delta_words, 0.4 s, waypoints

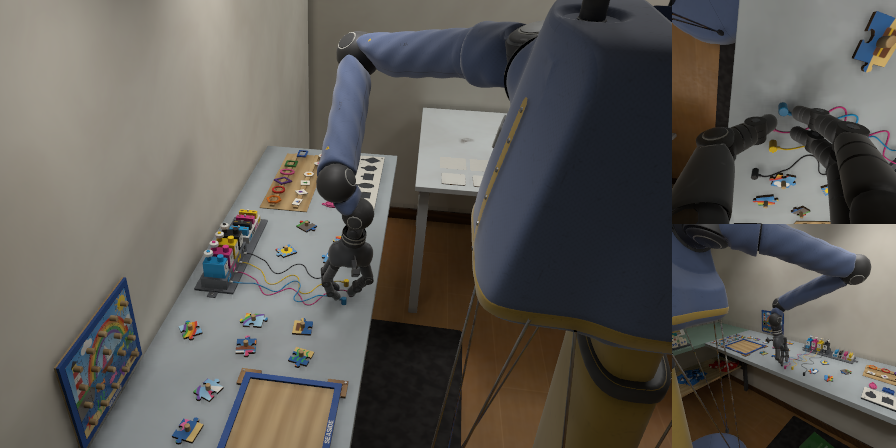R 34 1001 1276, -10 98 16, -99 -9 -9, 17, tips 0 -20 176, 15 20 178, -15 19 178. Base. Camera 1842, 1 53 85, 100 -1 0

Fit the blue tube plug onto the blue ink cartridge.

R down 14 tipaway 0 open 1t500500500i500500500m500500500
